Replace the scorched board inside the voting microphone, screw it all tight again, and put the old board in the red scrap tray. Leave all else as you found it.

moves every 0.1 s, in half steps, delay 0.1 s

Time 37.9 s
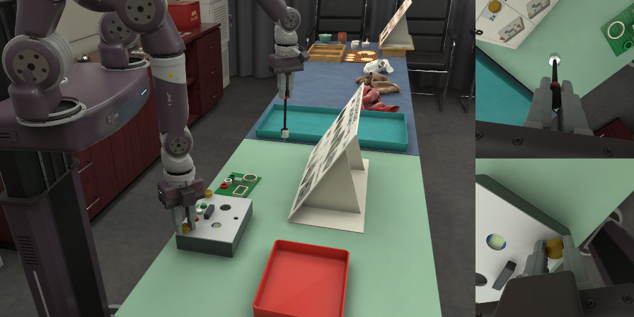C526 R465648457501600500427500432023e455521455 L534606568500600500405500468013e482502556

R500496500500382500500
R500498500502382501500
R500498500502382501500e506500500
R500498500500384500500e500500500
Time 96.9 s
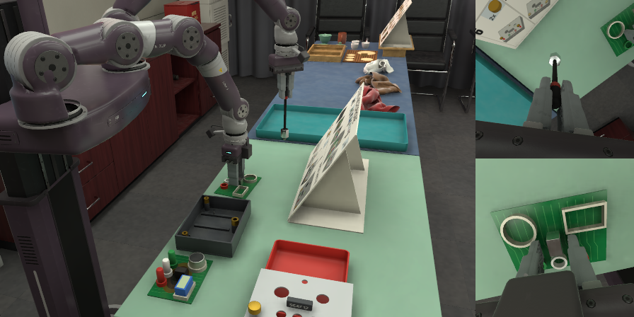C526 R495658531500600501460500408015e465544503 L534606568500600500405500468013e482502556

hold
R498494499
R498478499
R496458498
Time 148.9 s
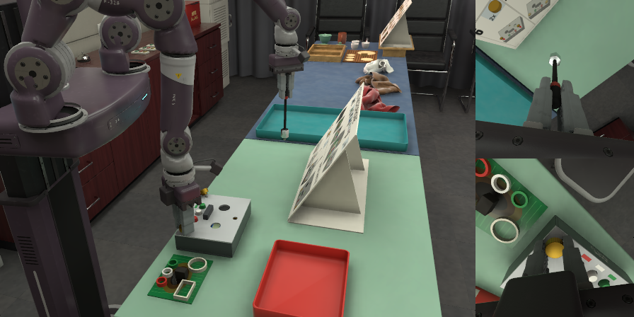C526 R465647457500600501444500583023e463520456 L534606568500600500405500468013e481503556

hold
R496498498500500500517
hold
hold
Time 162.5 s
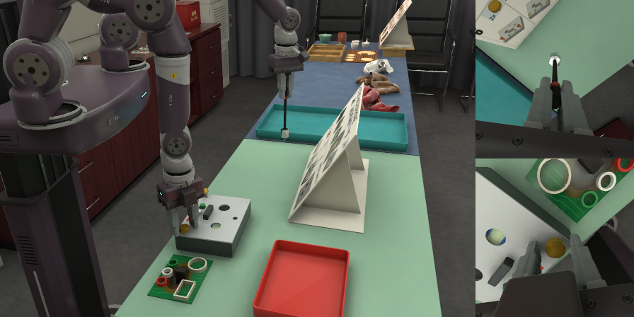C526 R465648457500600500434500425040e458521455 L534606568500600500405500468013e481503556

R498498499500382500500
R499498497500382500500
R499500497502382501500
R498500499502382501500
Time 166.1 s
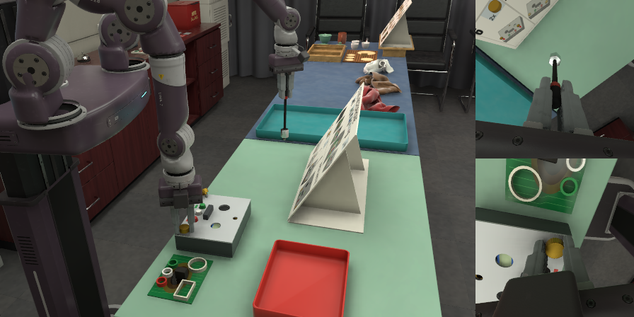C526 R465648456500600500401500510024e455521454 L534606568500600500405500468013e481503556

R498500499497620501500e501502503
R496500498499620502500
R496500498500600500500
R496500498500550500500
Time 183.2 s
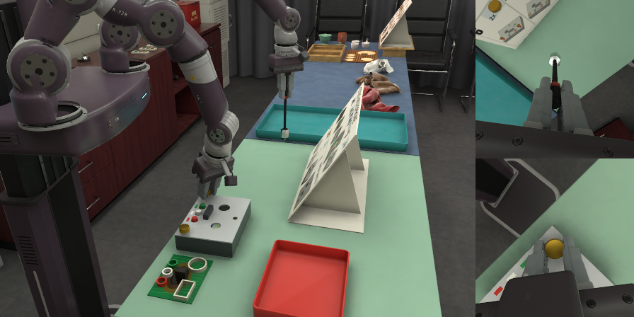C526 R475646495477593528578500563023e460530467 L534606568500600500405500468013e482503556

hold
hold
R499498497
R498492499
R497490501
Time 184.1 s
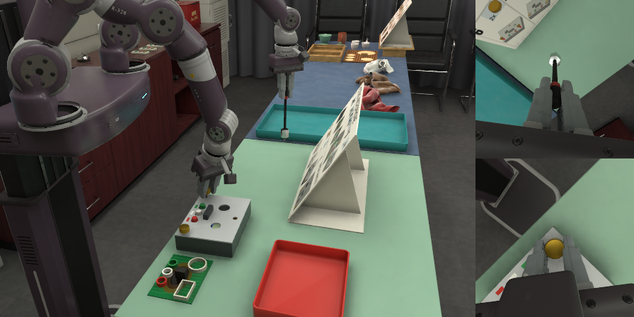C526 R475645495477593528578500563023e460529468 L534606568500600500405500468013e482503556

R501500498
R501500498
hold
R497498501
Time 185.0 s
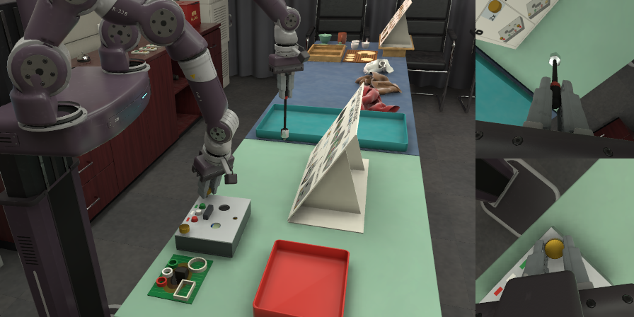C526 R475646495477593528578500563023e460529468 L534606568500600500405500468013e482503556

R495498502
hold
R496498500
hold
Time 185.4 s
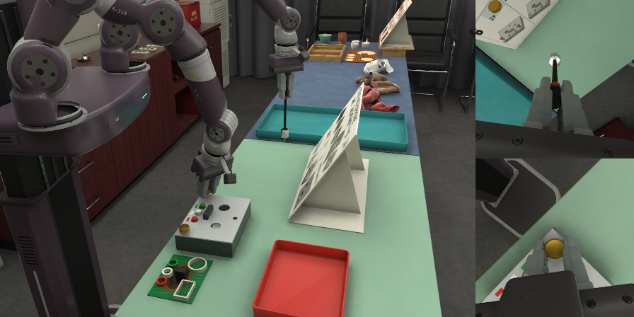C526 R475646496478593528578500563023e460529468 L534606568500600500405500468013e482503556

R494498498
hold
R495498496
hold
R497500497
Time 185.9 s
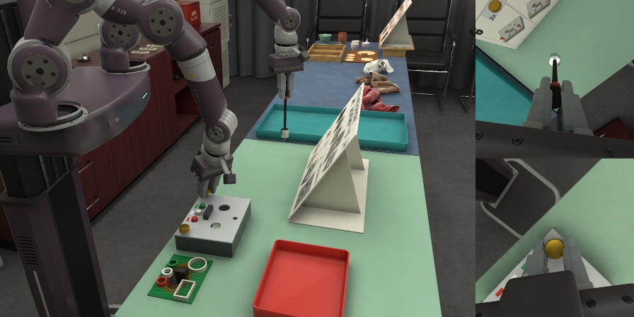C526 R475646495478593528578500563023e459529468 L534606568500600500405500468013e482503556

R497500497
R500500496
hold
R501498498
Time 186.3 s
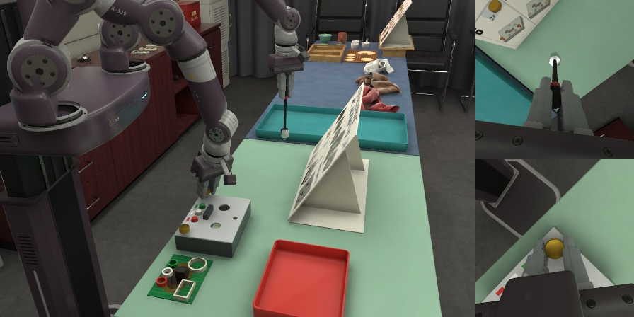C526 R475646495477593528578500563023e460529468 L534606568500600500405500468013e482503556

hold
R499498502
R497500503
R497504501
R498506499
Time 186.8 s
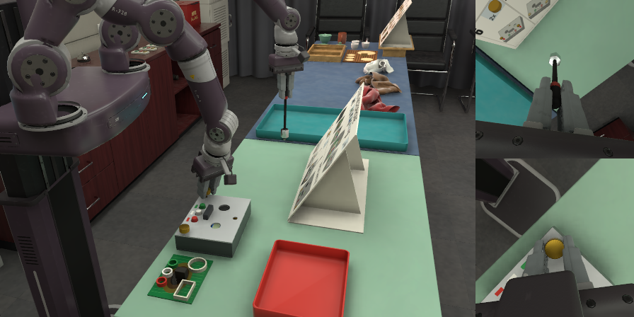C526 R475646495477593528578500563023e460530468 L534606568500600500405500468013e482503556

R498504499
R498502499
hold
hold
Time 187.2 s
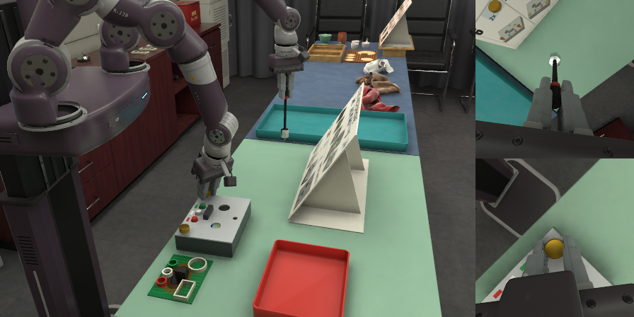C526 R475647495477593528578500563023e460531468 L534606568500600500405500468013e482503556

R498498499500500500517
hold
hold
hold
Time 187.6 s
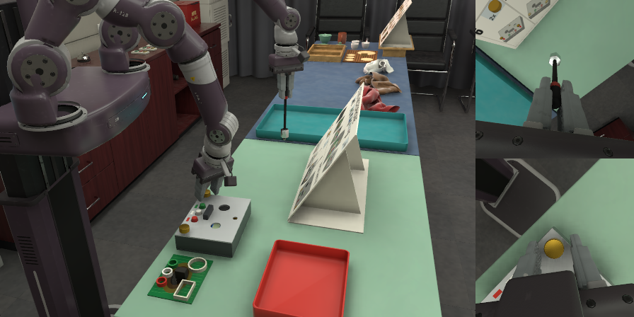C526 R475647495477593528578500563040e460531468 L534606568500600500405500468013e482503556

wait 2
R500492496
R503478493
R505468489
R505462487
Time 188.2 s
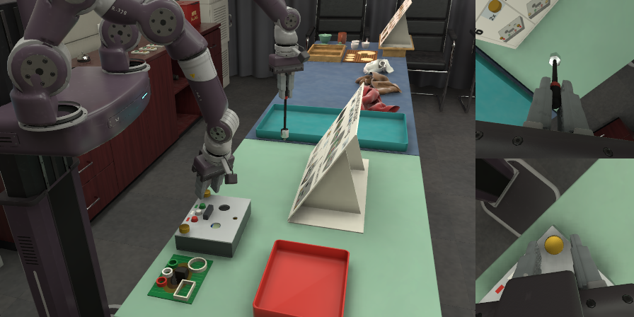C526 R476643494477593528578500563040e460527467 L534606568500600500405500468013e482503556

R507458490
R503450493
R500454496495500496500
R496466498485500489500
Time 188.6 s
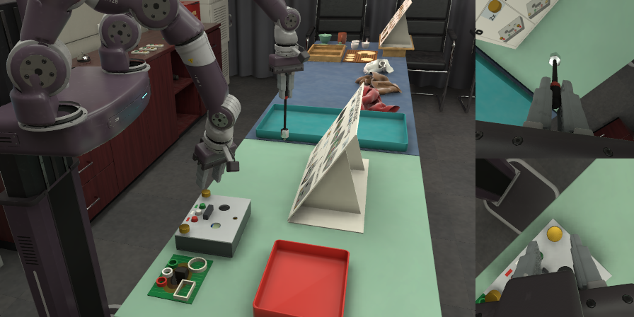C526 R477634493479594527578500563040e457519466 L534606568500600500405500468013e482503556

R496482500477498484500
R496494498474498480500
R498502499473500478500
R498506499473500478500
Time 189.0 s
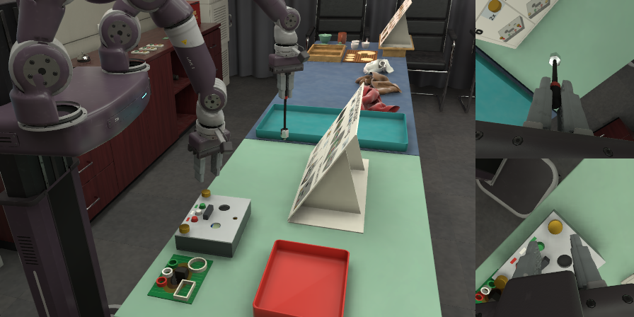C526 R477632493493599509578500563040e453513472 L534606568500600500405500468013e482503556

R497504501481500483500
R497502501491500492500
hold
hold
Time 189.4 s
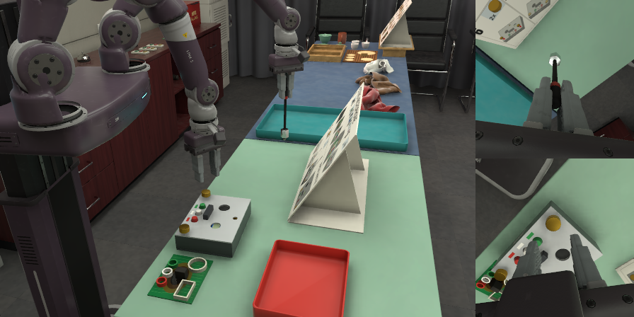C526 R477633493500600500577500563040e451512477 L534606568500600500405500468013e482503556

hold
hold
R496508500502464501500
R494520504502426501500
R494526504503408499500
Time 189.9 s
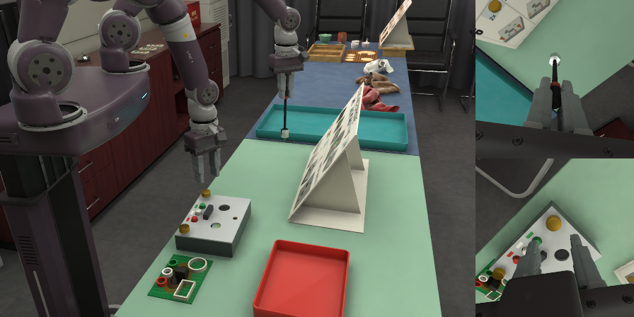C526 R476634494500600500564500576040e452514478 L534606568500600500405500468013e482503556

R491526505503404499500
R491524505501408498500
R492522503501418498500
R495512502502450501500
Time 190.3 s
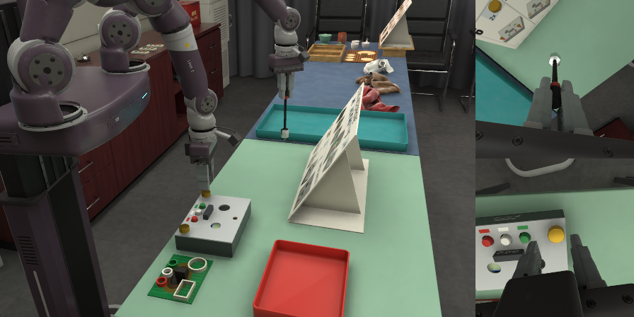C526 R475640495500600500501500600040e453519480 L534606568500600500405500468013e482503556

R498502499502482501500
hold
hold
R496510498
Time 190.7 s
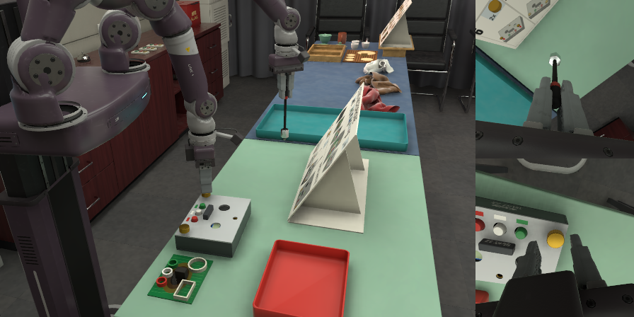C526 R475641495500600501485499599040e453519480 L534606568500600500405500468013e482503556

R496522500
R497526501
R498522499
R496512498
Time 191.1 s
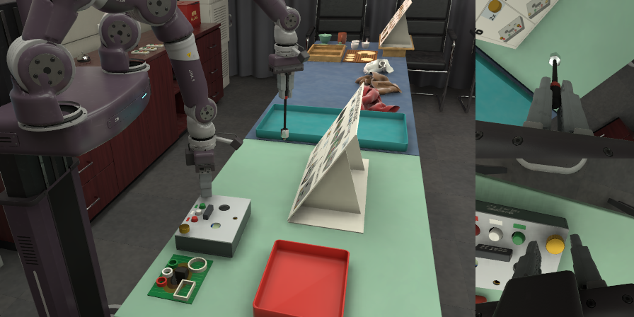C526 R475646496500600501486499599040e455524481 L534606568500600500405500468013e482503556

R498502499501500498460
hold
hold
hold
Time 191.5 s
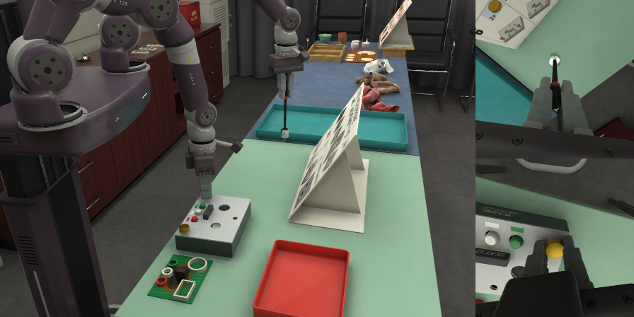C526 R475647496500600501486499599023e455524481 L534606568500600500405500468013e482503556

R498498499500510500500
R498498499500550500500
R499498497500594500500
R498498499500616500500
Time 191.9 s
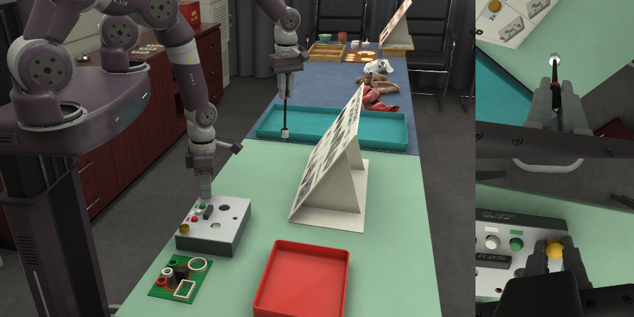C526 R475647496500600501512499599022e455524481 L534606568500600500405500468013e482503556

R498498499498618499500
R498498499500618500500
R498498499500620500500
R498498499499620502500
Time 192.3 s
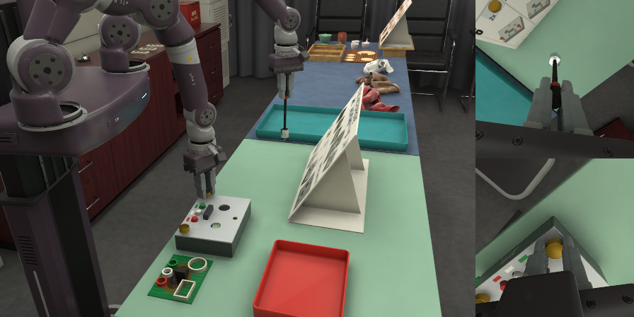C526 R475647495501600501584499554022e455524482 L534606568500600500405500468013e482503556

R498498499499620502500
R498498499500620500500
R498498499500618500500
R498498499502618501500
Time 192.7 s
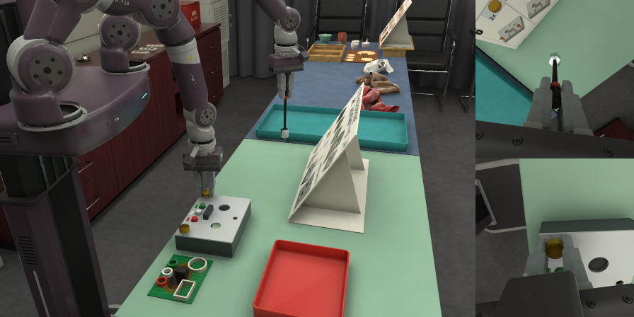C526 R475647495501600500594499467023e456524482 L534606568500600500405500468013e482503556

R498498499502620501500
R500498500502620501500
R500498500500620500500
R500498500500620500500
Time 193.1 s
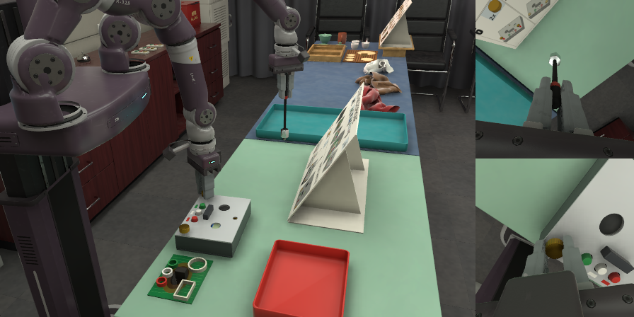C526 R475647496501600500534500406023e456523482 L534606568500600500405500468013e482503556

R501498498500618500500
R499498497500618500500
R499498497500620500500
R499498497500620500500
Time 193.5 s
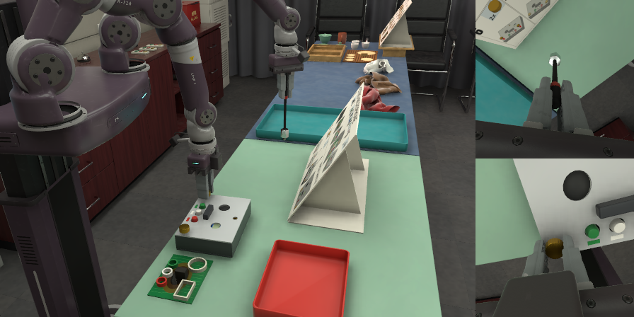C526 R475647496500600501448501415023e457523482 L534606568500600500405500468013e482503556

R499498497500620500500
R499498497500620500500
R499498497500620500500
R499498497500620500500
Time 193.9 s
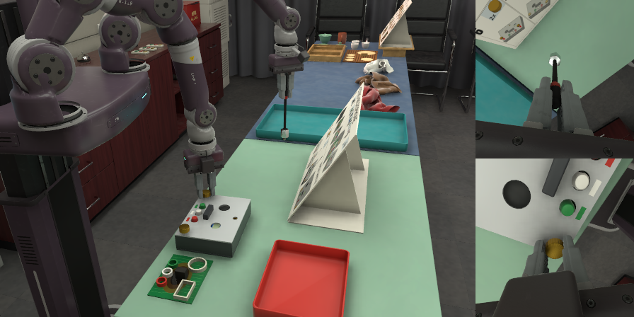C526 R475647496500600501401501488023e457523483 L534606568500600500405500468013e482503556

R499498497500610500500
R499498497500570500500
hold
hold
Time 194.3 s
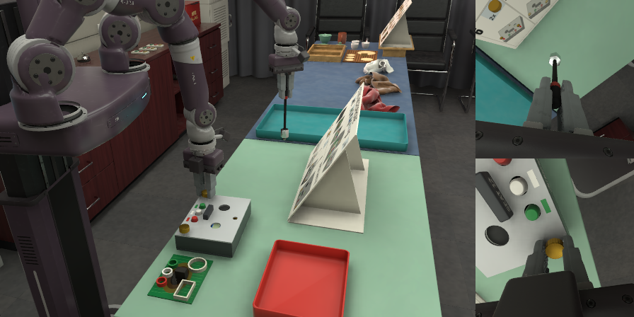C526 R475647496501600501413500550023e458523483 L534606568500600500405500468013e482503556

hold
R499498497500500500517
hold
hold
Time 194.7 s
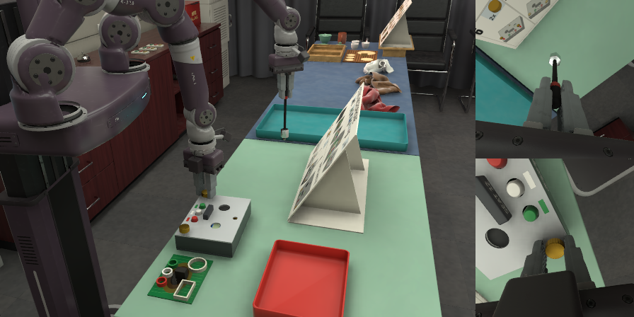C526 R475647496501600501414500551040e458523483 L534606568500600500405500468013e482503556

hold
R496500498500472500500
R496500498500426500500
R498498499500392500500
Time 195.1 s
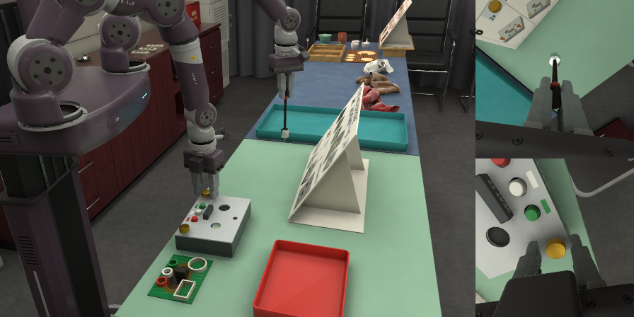C526 R475647495501600501407500536040e458523483 L534606568500600500405500468013e482503556

R498498499500382500500
R498498499500380500500
R498498499501380498500
R496498498501380498500
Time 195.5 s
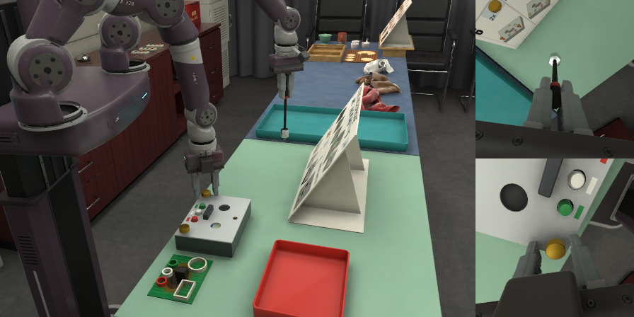C526 R475647496500600501413501451040e457523483 L534606568500600500405500468013e482503556

R497498497500382500500
R499498497500380500500
R498500499500380500500
R498500499500380500500
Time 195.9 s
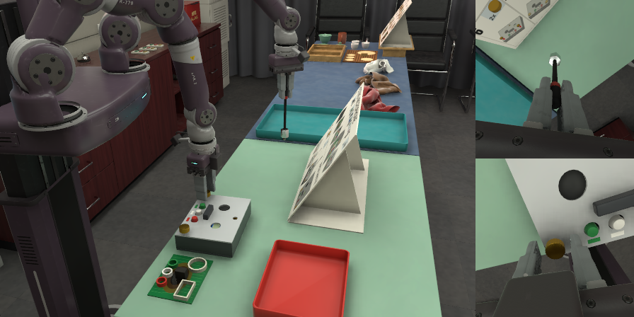C526 R475647495501600501484501401040e457523483 L534606568500600500405500468013e482503556

R498498499500382500500
R499498497500382500500
R497498497500382500500
R496498498501380498500
